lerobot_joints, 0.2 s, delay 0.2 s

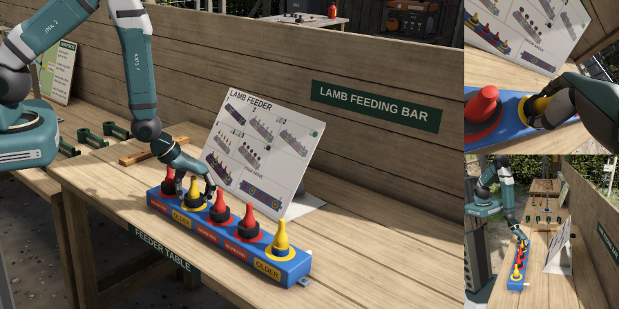R joints 15 42 135 -34 -1, 473 -92 78, 0 0 -100, 97 -24 0, 46, tips 16 15 124, 18 77 125, 2 75 125. Torso joints 768. Base. Camera 162 -1153 698, 34 85 -41, 93 -36 1
{"j1.pos": 14.5, "j2.pos": 41.9, "j3.pos": 135.3, "j4.pos": -34.1, "j5.pos": -0.5, "grip.pos": 48, "thumb_x.pos": 15.6, "thumb_y.pos": 15.3, "thumb_z.pos": 124.5, "index_x.pos": 18.3, "index_y.pos": 77.3, "index_z.pos": 125.3, "middle_x.pos": 1.6, "middle_y.pos": 74.9, "middle_z.pos": 125.5, "t1.pos": 767.7, "forward.pos": 0.0, "left.pos": 0.0, "turn_left.pos": 0.0}

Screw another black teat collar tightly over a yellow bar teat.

{"j1.pos": 14.8, "j2.pos": 41.9, "j3.pos": 135.3, "j4.pos": -34.2, "j5.pos": -0.4, "grip.pos": 54, "thumb_x.pos": 27.1, "thumb_y.pos": 11.9, "thumb_z.pos": 124.6, "index_x.pos": 14.3, "index_y.pos": 82.9, "index_z.pos": 125.3, "middle_x.pos": -4.2, "middle_y.pos": 76.9, "middle_z.pos": 125.7, "t1.pos": 767.7, "forward.pos": -0.1, "left.pos": 0.0, "turn_left.pos": 0.0}
